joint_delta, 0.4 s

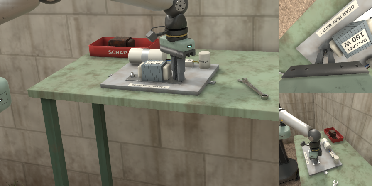R joints -21 64 27 52 -26 69 -14, 628 377 911, 0 0 -100, -85 53 0, 12. Torso joints 544. Camera 1071 -877 1388, -39 84 -37, 92 39 -8

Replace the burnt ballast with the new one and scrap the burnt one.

R459484397502599484988488
